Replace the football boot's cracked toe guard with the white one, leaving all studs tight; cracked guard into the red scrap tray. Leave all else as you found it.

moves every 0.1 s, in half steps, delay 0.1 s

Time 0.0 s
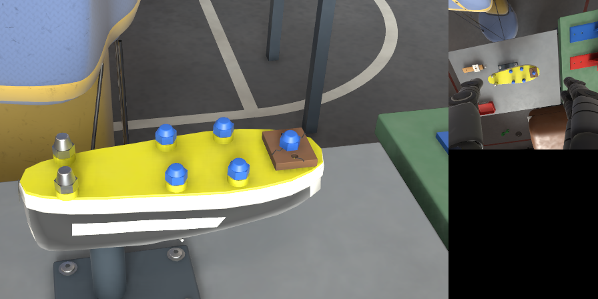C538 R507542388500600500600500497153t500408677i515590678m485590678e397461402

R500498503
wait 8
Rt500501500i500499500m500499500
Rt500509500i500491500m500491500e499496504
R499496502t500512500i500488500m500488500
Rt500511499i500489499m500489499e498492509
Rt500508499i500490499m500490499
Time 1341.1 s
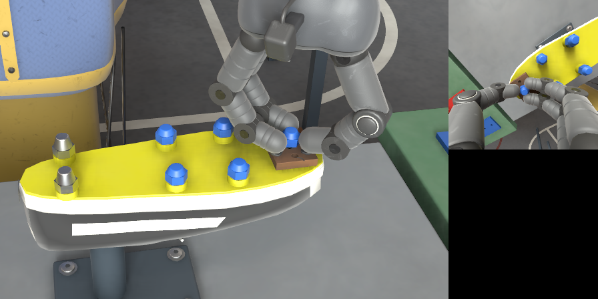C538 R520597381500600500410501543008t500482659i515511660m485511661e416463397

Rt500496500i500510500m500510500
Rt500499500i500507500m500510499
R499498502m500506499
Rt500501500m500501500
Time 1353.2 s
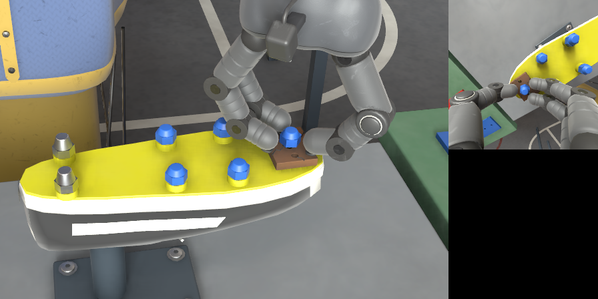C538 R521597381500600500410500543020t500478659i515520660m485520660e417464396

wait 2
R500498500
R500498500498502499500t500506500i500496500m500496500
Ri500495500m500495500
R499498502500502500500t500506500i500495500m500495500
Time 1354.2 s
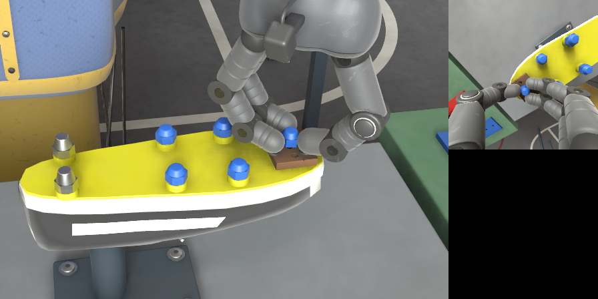C538 R521597380500600500410500544006t500484659i515512660m485513661e417464396

Rt500498499i500495499m500494499
Rt500501499i500499499m500499499
R502498501500498500500t500504498i500499498m500498498
Rt500505498i500498498m500497497
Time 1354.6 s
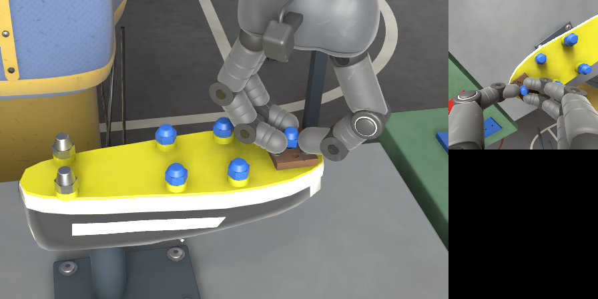C538 R520597381500600500410500544005t500483658i515510660m485512661e416464396

R502498501500498500500m500497498
Rt500500499i500499500m500499500
Rt500497501i500501501m500501501
Rt500496500i500502500m500502500
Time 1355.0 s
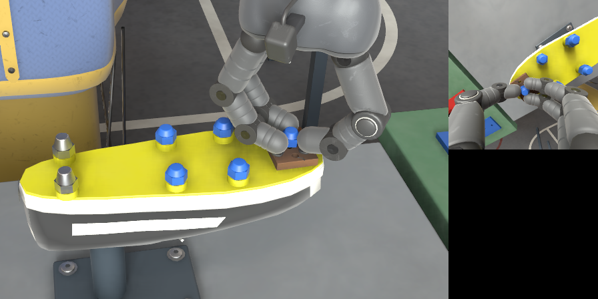C538 R521597381500600500410500543005t500484658i515511660m485512661e417464396

Rt500495500i500504500m500504500
Rt500495500i500505500m500504500
R499498502t500496500i500510500m500509499
Rt500499500i500507500m500508499
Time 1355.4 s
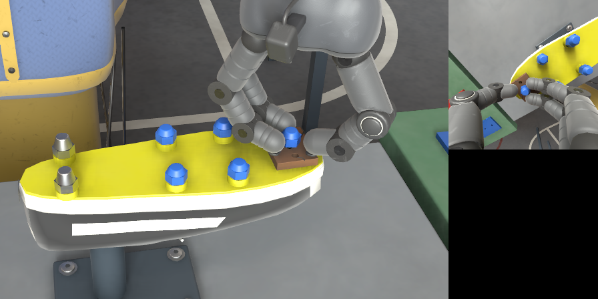C538 R521597380500600500410500543015t500478658i515515660m485516661e417464396

Rm500505499
Ri500501500m500501500
Rm500499500
hold
R499498504m500499500
R499498504500502500500t500504500i500496500m500496500
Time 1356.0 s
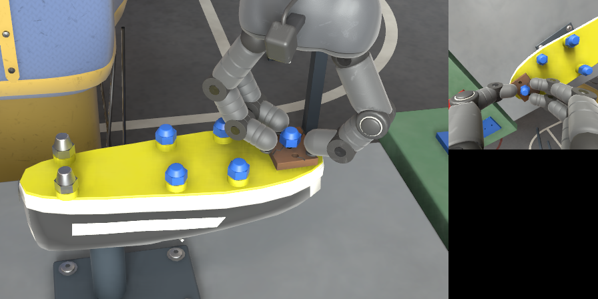C538 R521597380500600500410500543021t500478658i515521660m485521660e417464396

R500498503500504500500t500505500i500495500m500495500
Ri500495500
Rt500503500i500495500m500495500
Rt500503500i500495500m500495500
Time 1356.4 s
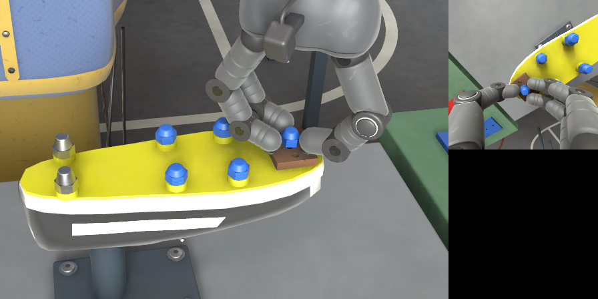C538 R521597381500600500411500545011t500483658i515516660m485517660e417464396

Rt500503500i500495500
Rt500501500i500495500m500495500
Rt500498500i500499500m500495500
R499498502500498500500m500495500
Rt500501499i500499499m500500499
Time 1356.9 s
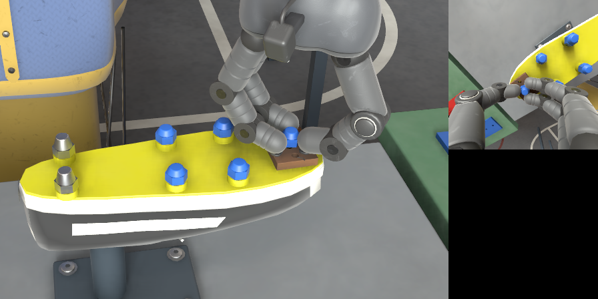C538 R521597381500600500410500545005t500484659i515511661m485512660e416464396

R500498503500498500500t500503499i500497499m500499499
Rt500504498i500497498m500498498
R500498503500498500500t500501499i500500499m500500499
Rt500497500i500506500m500506500
